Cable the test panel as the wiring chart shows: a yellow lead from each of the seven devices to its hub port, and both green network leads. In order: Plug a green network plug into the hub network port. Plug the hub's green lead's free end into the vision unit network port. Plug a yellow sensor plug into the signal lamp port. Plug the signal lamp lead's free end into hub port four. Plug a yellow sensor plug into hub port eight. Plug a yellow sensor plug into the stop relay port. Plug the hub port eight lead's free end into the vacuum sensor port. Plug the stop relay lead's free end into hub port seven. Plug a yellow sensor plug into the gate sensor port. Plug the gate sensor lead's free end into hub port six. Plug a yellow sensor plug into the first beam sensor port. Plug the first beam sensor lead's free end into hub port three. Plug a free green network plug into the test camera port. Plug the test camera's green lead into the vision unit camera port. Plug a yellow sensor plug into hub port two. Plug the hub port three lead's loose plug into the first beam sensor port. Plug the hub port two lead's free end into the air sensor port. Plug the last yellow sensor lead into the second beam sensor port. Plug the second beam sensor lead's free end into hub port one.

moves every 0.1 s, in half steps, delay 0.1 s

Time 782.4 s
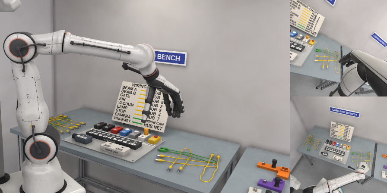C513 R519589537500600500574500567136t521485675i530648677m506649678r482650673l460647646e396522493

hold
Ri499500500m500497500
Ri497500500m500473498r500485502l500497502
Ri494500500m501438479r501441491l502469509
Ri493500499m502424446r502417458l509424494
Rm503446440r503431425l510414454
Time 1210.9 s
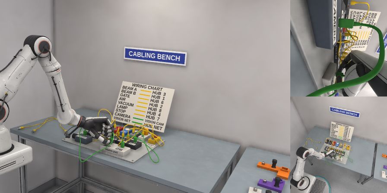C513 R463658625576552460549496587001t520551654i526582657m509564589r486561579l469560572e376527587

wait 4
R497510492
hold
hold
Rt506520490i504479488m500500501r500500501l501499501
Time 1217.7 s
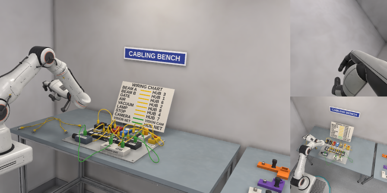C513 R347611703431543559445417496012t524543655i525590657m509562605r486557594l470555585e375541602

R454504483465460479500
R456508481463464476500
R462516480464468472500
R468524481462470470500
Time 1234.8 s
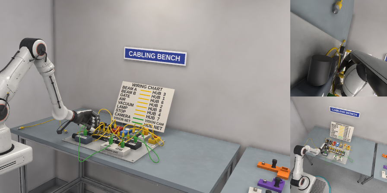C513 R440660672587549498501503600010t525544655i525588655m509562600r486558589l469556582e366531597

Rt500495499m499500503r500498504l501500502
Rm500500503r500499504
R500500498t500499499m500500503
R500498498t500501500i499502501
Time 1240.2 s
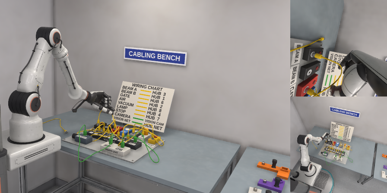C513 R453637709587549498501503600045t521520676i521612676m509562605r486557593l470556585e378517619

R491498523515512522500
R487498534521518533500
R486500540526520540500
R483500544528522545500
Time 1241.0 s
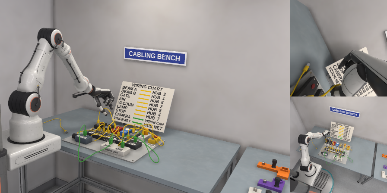C513 R445640726549587502534479592045t521520676i521612676m509562605r486557593l470556585e379519621

R484502542528522543500
R486504538527520538500t500501499
R487516530522514531500t501501499
R491530521515510522500
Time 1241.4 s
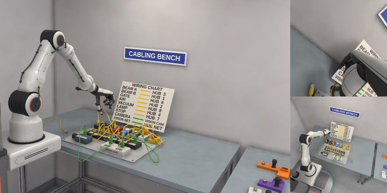C513 R440643736521597515555475580046t521520675i521612676m509562605r486557593l470556585e381521623

R496540512508506511500t501501499
R498548502t502503499
R500546498t502504499
R500542498t500505499
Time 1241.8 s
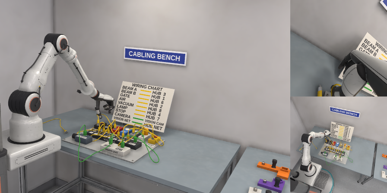C513 R439652738514597519559476577044t521521674i521612676m509562605r486557593l470556585e384525628

R498536500t499505499
R496528499t498505499
R492522501t500505499
R486518500
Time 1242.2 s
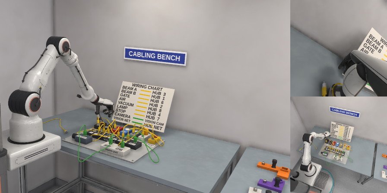C513 R438660738514597519559476577040t518525673i521612676m509562605r486557593l470556585e386529632

R475516502
R467512503t502503500
R461508504
R459506504t504502501
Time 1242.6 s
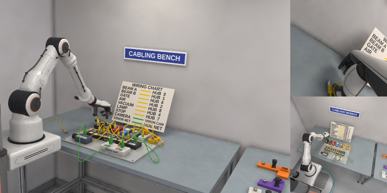C513 R433663739514597519559476577038t516527672i521612676m509562605r486557593l470556585e385530634

R459504502
R457502502t506501501
R456500500t507501501
R454502499t508501501
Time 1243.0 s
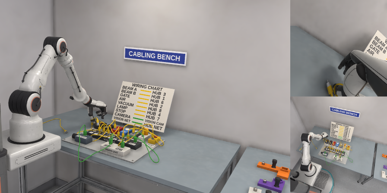C513 R425663740514597519559476577038t515528673i521612676m509562605r486557593l470556585e381530635

R454502497t509500501
R454502497t510500501
R460496494t503497501
R467490493t500495501
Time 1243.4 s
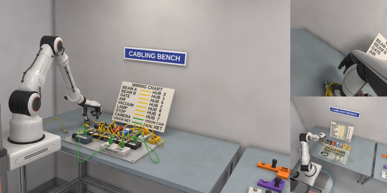C513 R415664740514597519559476577038t523528674i521612676m509562605r486557593l470556585e376529635

R477476495t498494501
R486462496t498494501
R494450497
R503444496
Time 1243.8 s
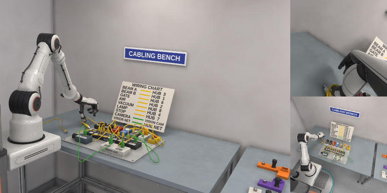C513 R411658739515597520559475577045t521521675i521612676m509562605r486557593l470556585e373526632

R505450497
R502464498t500501499
R500482498t501502499
Rt501501500
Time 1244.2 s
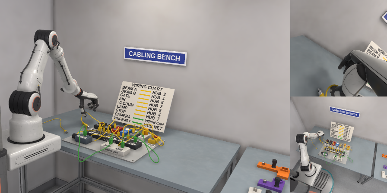C513 R411649739515597519559476577045t521520675i521612676m509562605r486557593l470556585e372521627

hold
hold
R500498498
hold
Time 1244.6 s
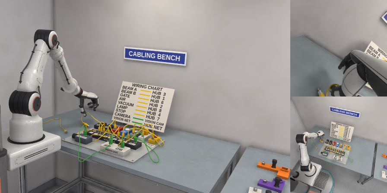C513 R411649739515597519559476577045t522521675i521612676m509562605r486557593l470556585e372521626

hold
hold
hold
hold
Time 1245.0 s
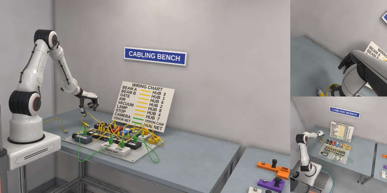C513 R411649739515597519559476577045t522521675i521612676m509562605r486557593l470556585e372521626

hold
hold
hold
hold
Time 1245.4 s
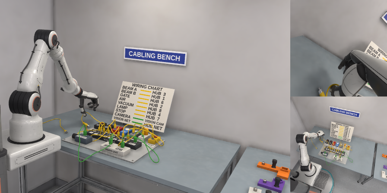C513 R411649739515597519559476577045t522521675i521612676m509562605r486557593l470556585e372521626

hold
hold
hold
R501496496t500501499i500497495
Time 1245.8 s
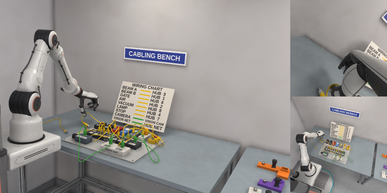C513 R411649739515597519559476577045t522521675i521612676m509562605r486557593l470556585e372521626

R501492494t500505493i501492485
R499486490t501510484i502489481
R500482488t501509482i502490487
R500480486t501504489i502490495
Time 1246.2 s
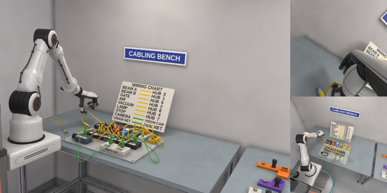C513 R411647738515597519559476577030t523530664i523601659m509562605r486557593l470556585e372520625

R500478484t501506494i501497499
R499476482t500505499i500499499
R499474482i500495498m500500498r500500499l500500498
R499476480t500497499i500498500m501500500r500500501l500500499
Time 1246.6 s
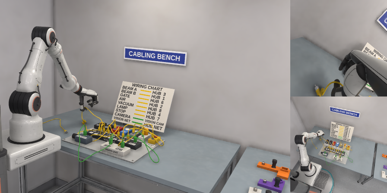C513 R411642735515597520559475577021t523536656i524596656m509562605r486557593l470556585e371517620

R499476478t501502499i500498501m500500501r500500501
R498476475t501504498i500498500m500500501r500500501
R496478475t502513496i502490496m500500497r500501497l501500498
R496480475t501504500i500499500m500500501r499500500l500500501
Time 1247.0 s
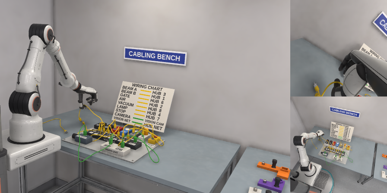C513 R410637730515597520559475577017t524538654i524592656m509562605r486557594l470556584e370514615

R496480473t500504499i500496499m500500499r500500499l500500499
R494482473t500497502i499505502m500500502r500500502l500500501
R490486470t500497501r500500501
R488490470t500497501l501500501
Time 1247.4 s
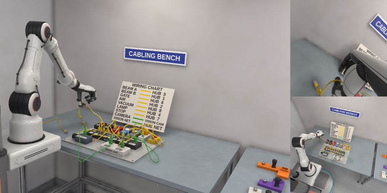C513 R409633725515597520559475577012t524542654i525590656m509562605r486557593l469556584e369511608

R488494470
R490496474
R491498476
R492498483
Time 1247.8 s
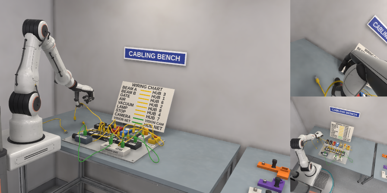C513 R406632720515597520559475577015t524540654i525592656m509562605r486557594l470556584e367509603

R496498487
R499498494
hold
hold
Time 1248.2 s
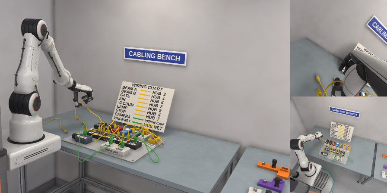C513 R405632718515597519559475577015t524540654i525592656m509562605r486557594l470556584e367509601

hold
hold
hold
hold
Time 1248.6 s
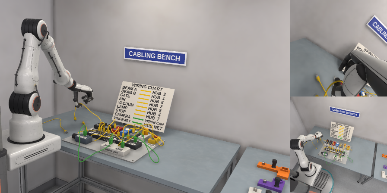C513 R405632718515597519559476577015t524540654i525592656m509562605r486557594l470556584e367509601

hold
hold
hold
hold
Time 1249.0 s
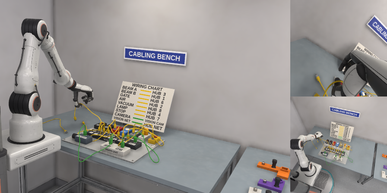C513 R405632718515597519559476577015t524540654i525592656m509562605r486557594l470556584e367509601

hold
hold
hold
hold
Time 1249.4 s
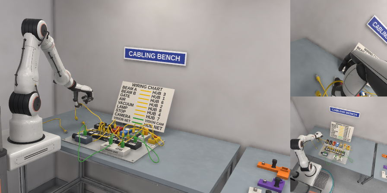C513 R405632718515597519559476577015t524540654i525592656m509562605r486557594l470556584e367509601

hold
hold
hold
hold
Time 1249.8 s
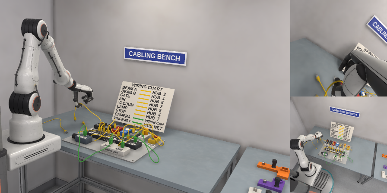C513 R405632718515597519559476577015t524540654i525592656m509562605r486557594l470556584e367509601

hold
hold
hold
hold
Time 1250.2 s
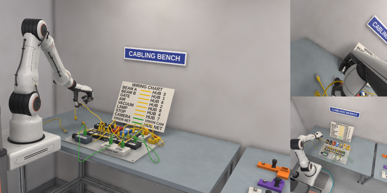C513 R405632718515597519559476577015t524540654i525592656m509562605r486557594l470556584e367509601

hold
hold
hold
hold
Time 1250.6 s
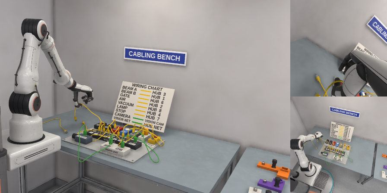C513 R405632718515597519559476577015t524540654i525592656m509562605r486557594l470556584e367509601

hold
hold
hold
hold
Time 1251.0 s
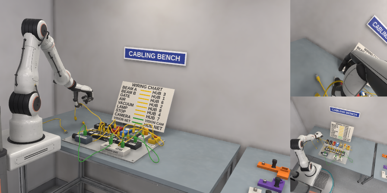C513 R405632718515597519559476577015t524540654i525592656m509562605r486557594l470556584e367509601

hold
hold
hold
hold
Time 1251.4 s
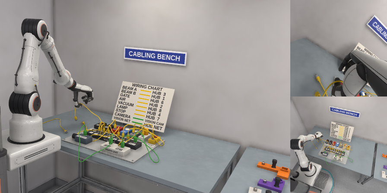C513 R405632718515597519559476577015t524540654i525592656m509562605r486557594l470556584e367509601

hold
hold
hold
hold
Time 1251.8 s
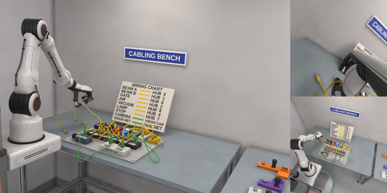C513 R405632718515597519559476577015t524540654i525592656m509562605r486557594l470556584e367509601

hold
hold
R498502498t500498500i500503500
R496508497t499492501i499508500
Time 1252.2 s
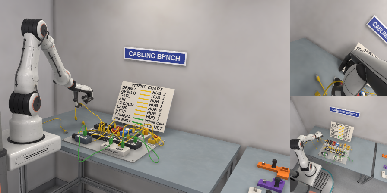C513 R405632718515597519559476577015t524540654i525592656m509562605r486557594l470556584e367509601

R494518497t496488508i497513508
R494522497t496487516i497516519
R492526497t498486518i498512518
R492528497t502485513i500515511
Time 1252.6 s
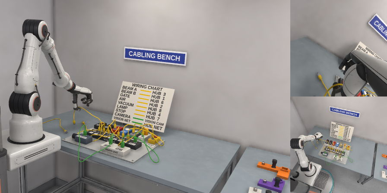C513 R404636718515597519559476577038t520526667i521610671m509562605r486557594l470556584e367509604

R490528497t501481506i500516504
R490528497t501485502i500514501
R492528497t502491500i500508500
R495526495t502496500
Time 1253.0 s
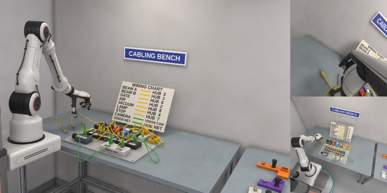C513 R402643718515597519559476577068t522505677i521628678m509562605r486557594l470556584e367511608

R497522492t499499500
R502516488
R506514485
R509512481
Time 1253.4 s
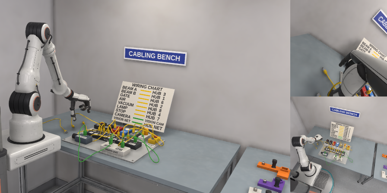C513 R402648716515597519559476577071t522503677i521630678m509562605r486557594l470556584e367512612

R511510481
R511508481
R511510479
R511508479
